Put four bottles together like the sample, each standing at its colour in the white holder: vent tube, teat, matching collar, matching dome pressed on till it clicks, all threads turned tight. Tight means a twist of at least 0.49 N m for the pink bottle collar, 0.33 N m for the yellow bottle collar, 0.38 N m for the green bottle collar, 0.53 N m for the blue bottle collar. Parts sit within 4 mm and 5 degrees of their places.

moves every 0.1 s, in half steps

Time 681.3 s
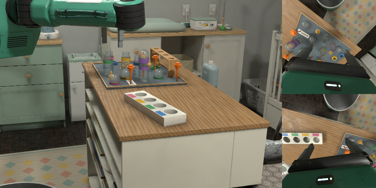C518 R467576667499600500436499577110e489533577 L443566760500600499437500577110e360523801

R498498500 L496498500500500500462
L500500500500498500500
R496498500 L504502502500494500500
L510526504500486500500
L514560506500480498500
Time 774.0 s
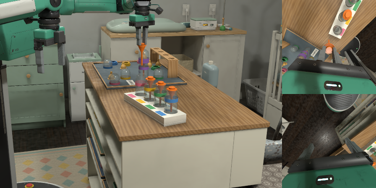C518 R427576556500600501533499594110e361533491 L499577667499600500425500434023e474538759

L496516406500506498500
L496512430500504500500
L498508454
L498502480498502500500
hold
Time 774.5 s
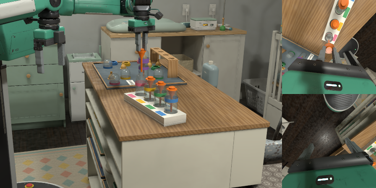C518 R427576555500600501533499594110e361533491 L498579653500600500423500436023e481539744

L498498502
hold
hold
hold
L498498504
L498500506
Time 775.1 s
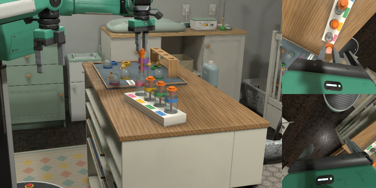C518 R427576555500600501533499594110e361533491 L498579653500600500423500437023e481540744

hold
hold
hold
L498518502
L498540502
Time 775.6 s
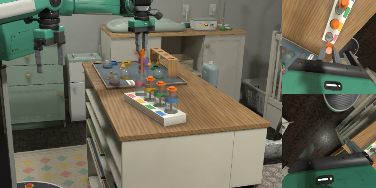C518 R427576555500600501533499594110e361533491 L498581654500600500423500437023e481540745

L498564502
L500576502e496530502
L500578502e496528502
L498568500
L498548500500500498500
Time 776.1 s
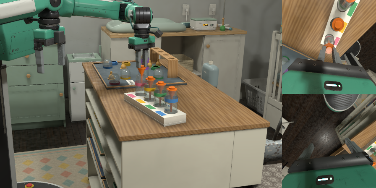C518 R427576556500600501533499594110e361533491 L499599654499600500423499436023e480547746

L498530500
L498518502
L498516502
L498510502
hold
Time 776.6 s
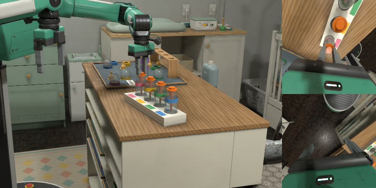C518 R427576556500600501533499594110e361533491 L498605654500600500423500436023e480550746

hold
L498498502500500500527
hold
hold
hold
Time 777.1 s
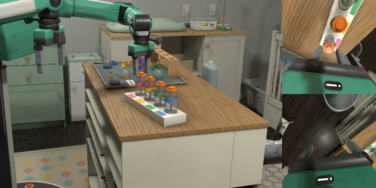C518 R427576556500600501533499594110e361533491 L498605654500600500423500437050e480550746

L498488504
L494472510
L484470532
L470488566
L460508592
